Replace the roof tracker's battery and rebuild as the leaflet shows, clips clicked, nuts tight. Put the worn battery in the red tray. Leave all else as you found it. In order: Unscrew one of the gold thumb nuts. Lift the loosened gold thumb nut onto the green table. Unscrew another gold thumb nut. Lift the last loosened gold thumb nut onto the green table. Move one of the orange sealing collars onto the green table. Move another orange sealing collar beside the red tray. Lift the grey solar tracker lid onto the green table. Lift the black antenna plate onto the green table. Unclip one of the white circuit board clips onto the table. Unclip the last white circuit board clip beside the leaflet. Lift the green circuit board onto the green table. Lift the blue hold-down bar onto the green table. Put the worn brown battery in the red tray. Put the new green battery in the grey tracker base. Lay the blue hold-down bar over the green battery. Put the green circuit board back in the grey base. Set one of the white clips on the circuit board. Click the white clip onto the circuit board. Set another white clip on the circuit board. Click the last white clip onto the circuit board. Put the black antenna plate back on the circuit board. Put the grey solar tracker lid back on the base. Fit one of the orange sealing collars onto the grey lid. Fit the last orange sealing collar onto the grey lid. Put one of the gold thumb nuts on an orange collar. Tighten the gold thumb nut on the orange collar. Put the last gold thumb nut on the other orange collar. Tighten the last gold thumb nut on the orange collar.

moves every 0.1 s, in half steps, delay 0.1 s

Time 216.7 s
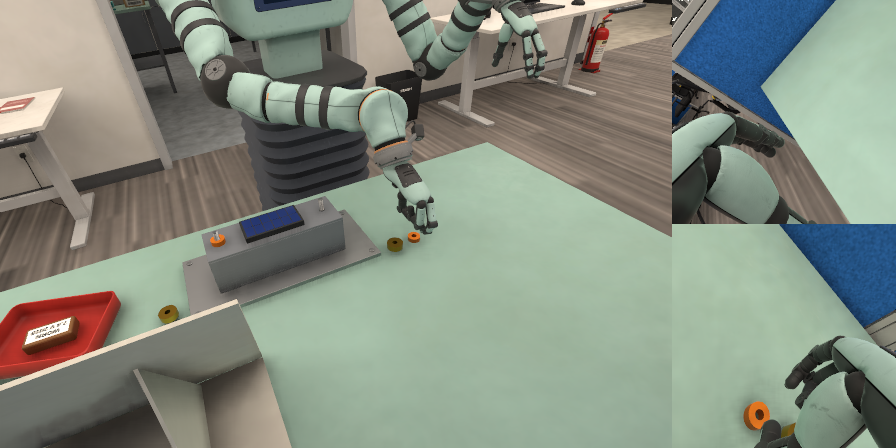C537 R523605380499600500540500408020t514517590i514563592m505536562e444549425 L582562448500600500460500592080t513510603i518411604m503410605e554572513

hold
hold
R496510500
R495526502
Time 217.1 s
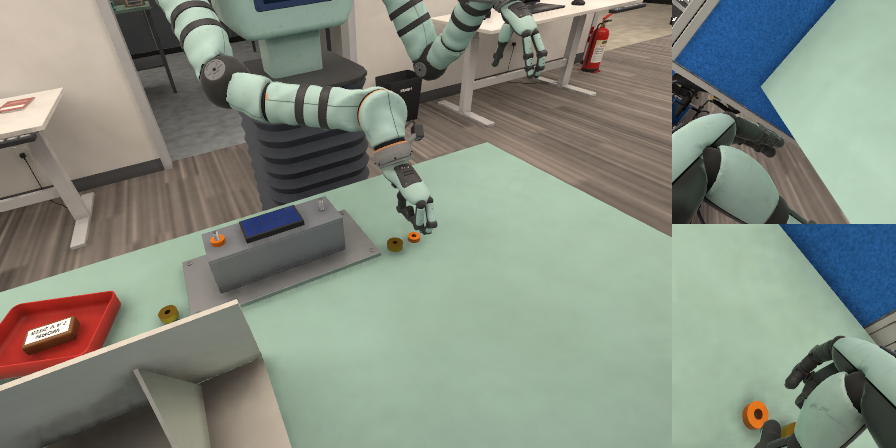C537 R523605379499600500540500408020t514517590i514563592m505536562e444549425 L582562448500600500460500592080t513510603i518411604m503410605e554572513

R496534503499500497500
R497534501
R497522501
hold
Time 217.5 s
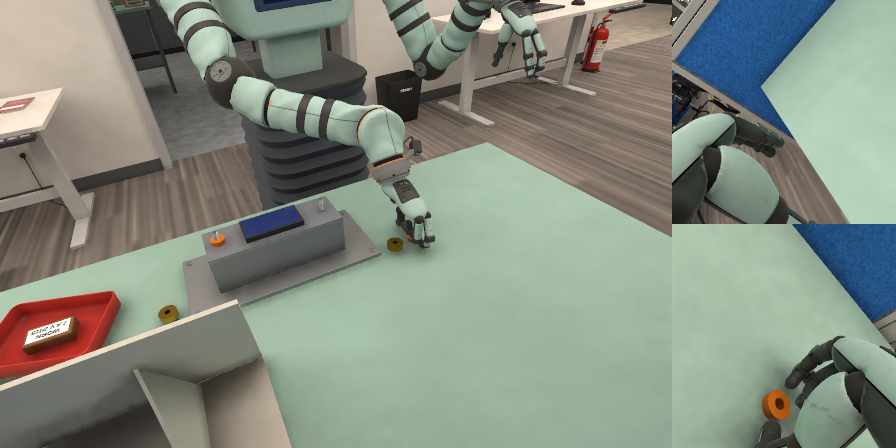C537 R523613379500600500540500408020t514517590i514563591m505536562e445551427 L582562448500600500460500592080t513510603i518411604m503410605e554572513

hold
Rt500503500i500497500
Rt501508500i501492500
Rt501511500i501488501
Rt500501500i500499500
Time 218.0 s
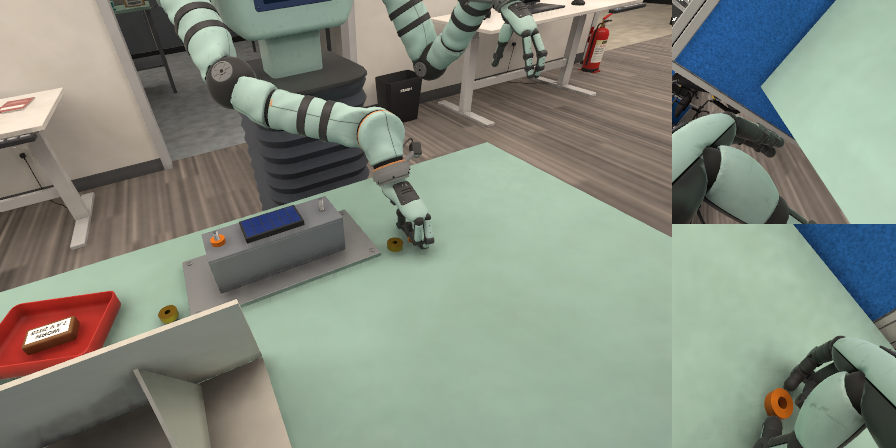C537 R523613379500600499540499408013t514521590i515557591m505536562e445551427 L582562448500600500460500592080t513510603i518411604m503410605e554572513

Rt500502499i500499499m500500498
Rt500503498i500498498m500500497
hold
R497486501m500500497
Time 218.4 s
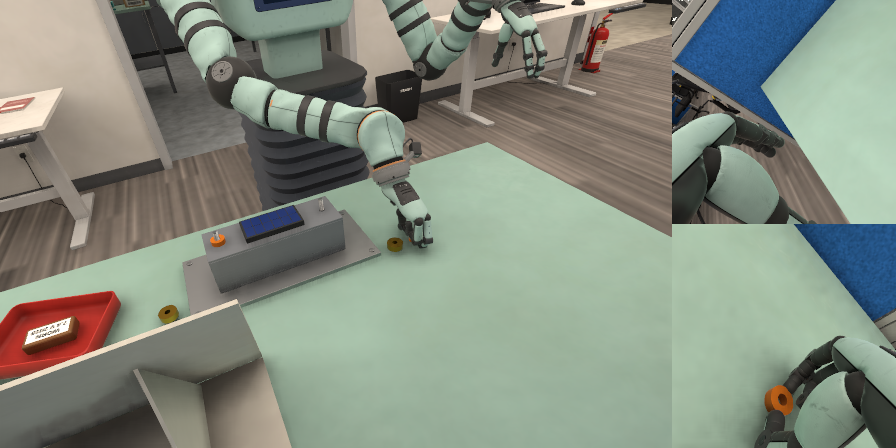C537 R523613379500600500540499408009t514525590i515555590m505536560e445551427 L582562448500600500460500592080t513510603i518411604m503410605e554572513

R496470503t500501500i500498500
R492446503m500500497e481490481
R486424501
R472410501t501503499
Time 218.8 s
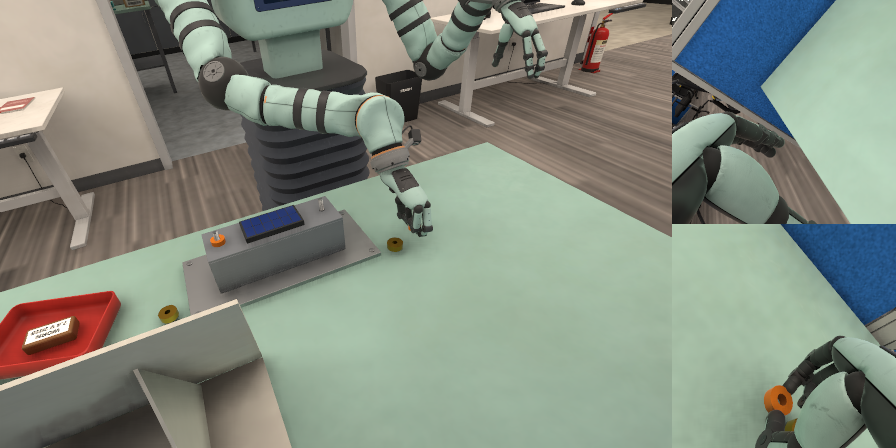C537 R522605380501600499540499408009t514524590i515555591m505536557e443550425 L582562448500600500460500592080t513510603i518411604m503410605e554572513

R452410502i501497499m500501498
R427428502t501504499
R407450501i501496499m500501498e414508484
R396472499t500504499i500497499m500500498
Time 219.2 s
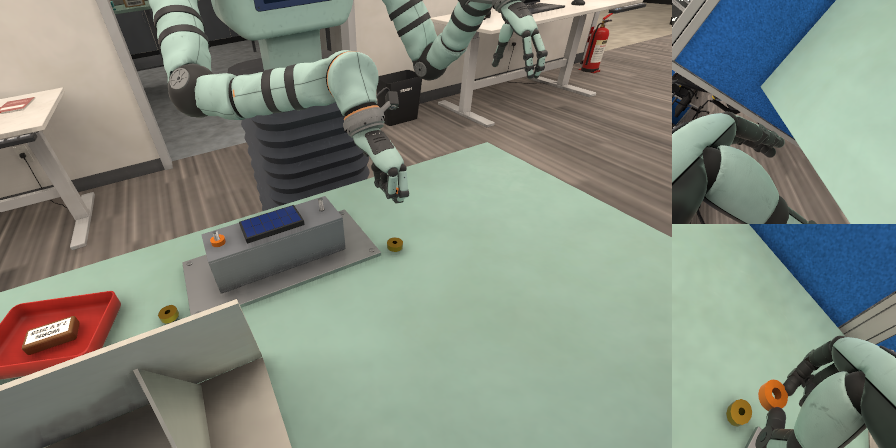C537 R510588380501600499540499408006t515527589i515553590m505537555e430551421 L582562448499600500460500592080t513510603i518411604m503410605e554572513

R395488501t500504499i500496499
R408496503t500498502i500500502m500499509
R424498503t500497501i500501501m500499509
R447498501t500501500i500498500m500500506
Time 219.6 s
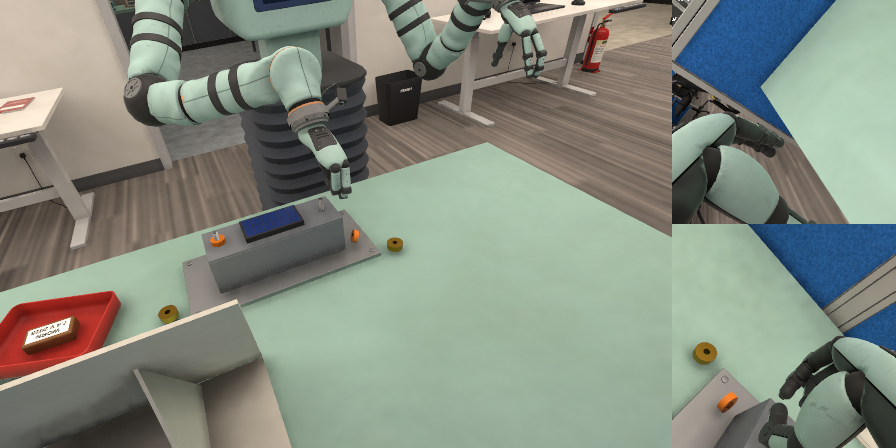C537 R489586380501600499540499408002t515529590i515550591m505536558e409553421 L582562448500600500460500592080t513510603i518411604m503410605e554572513

R470500500t500500501i500500501m500500502
R487500500m500500501
hold
hold
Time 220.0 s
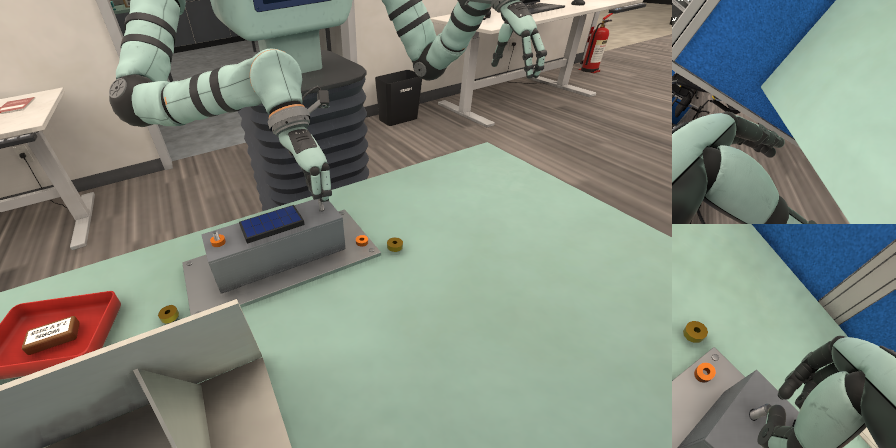C537 R483587380501600499540499408003t515528591i515550592m505536562e402553422 L582562448500600500460500592080t513510603i518411604m503410605e554572512

hold
R499494502t500494500i499506500
R504492502t499489501i498512500
R522494501497500505500t499489501
R547502497494500511500t499493500
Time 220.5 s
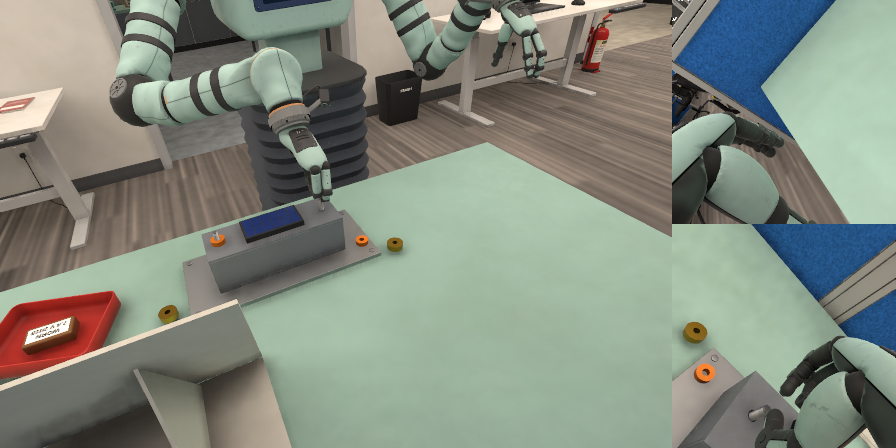C537 R484586379501600500540499408011t515523591i515556592m505536562e403553421 L582562448500600500460500592080t513510603i518411604m503410605e554572512

R565526493494500515500
R571552494492500519500t500499499
R554562497493500517500t500500499
R531558501493500512500
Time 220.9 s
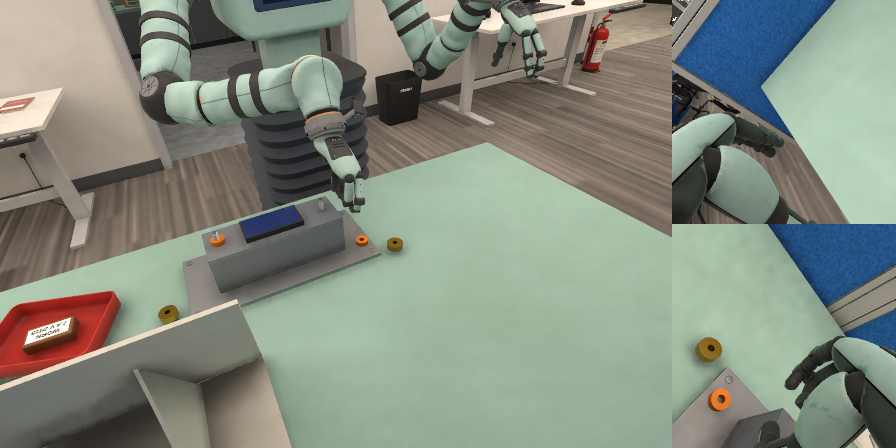C537 R496592378489599496540500408021t514516591i514562592m505536562e419553420 L582562448500600500460500592080t513510603i518411604m503410605e554572512

R512542502494500508500
R502524501
R497510501499500502500
hold
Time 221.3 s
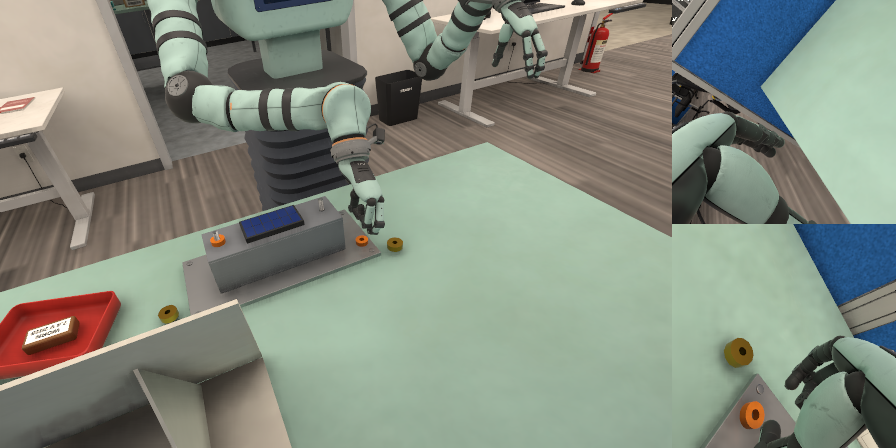C537 R501602378482598492539500408020t514516590i513562592m505536562e427554423 L582562448500600500460500592080t513510603i518411604m503410605e554572513

R499498502
hold
hold
hold
R496510500
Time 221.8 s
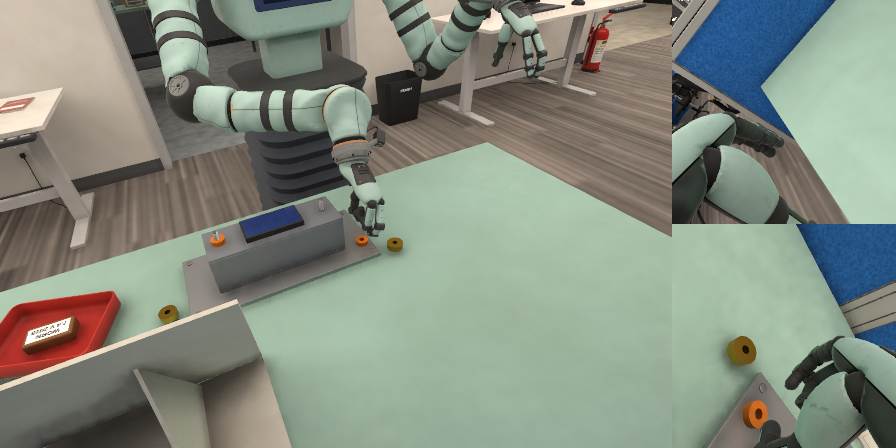C537 R501603378481598492540500408020t514516590i513562592m505536562e427554423 L582562448500600500460500592080t513510603i518411604m503410605e554572513

R492526498
R492534498501498498500
R492534498e498500499
R493522501
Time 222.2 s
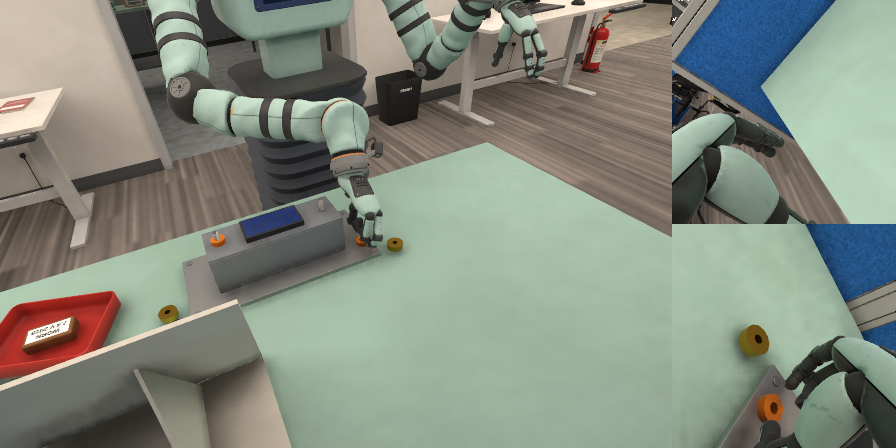C537 R500609377482598492540500408020t514516590i513562592m505536562e427555423 L582562448500600500460500592080t513510603i518411604m503410605e554572513

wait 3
R496502503
R495504502
hold
hold
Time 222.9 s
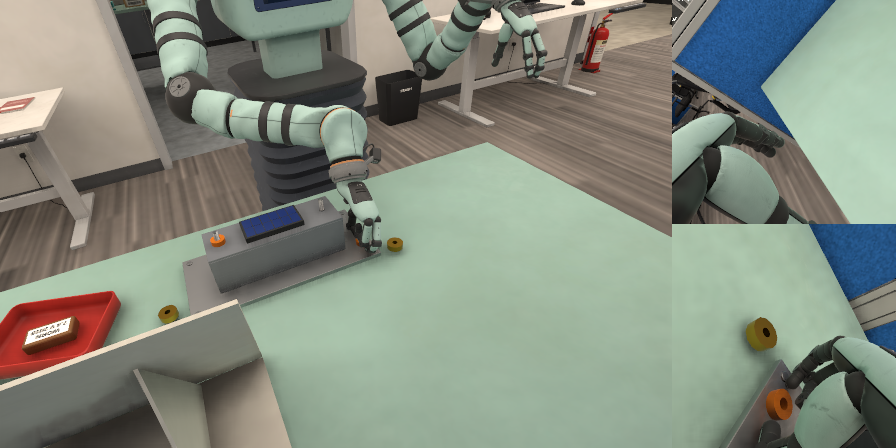C537 R499611377483598492540500409021t514516590i514563591m505536562e427555423 L582562448500600500460500592080t513510603i518411604m503410605e554572512

Rt500503500i500498501
Rt501508500i501492501
Rt501511500i502489501
R496502503t500503500i500499500
Rt500500499i500500499m500500499
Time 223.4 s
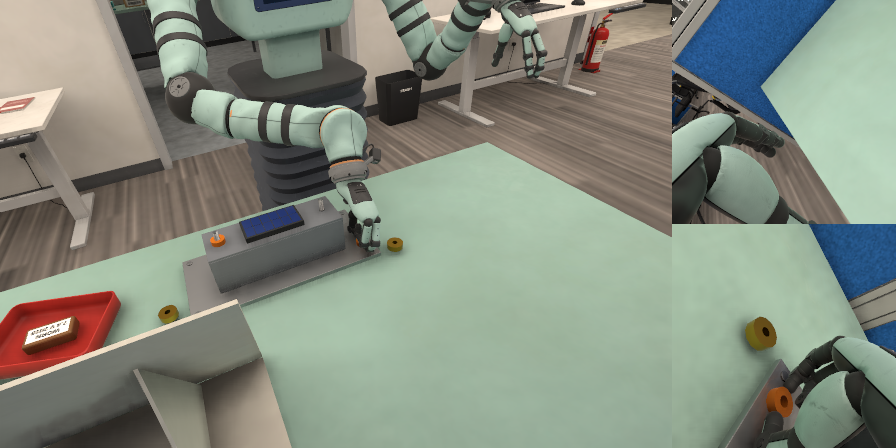C537 R499611377483598492540500408009t515524590i515555591m505536562e426555423 L582562448500600500460500592080t513510603i518411604m503410605e554572512

Rt500502499i500498499m500500497
R497498501t500503499i500496499
R497486501t500504499m500500497
R497470501t501504499i501496500m500500497
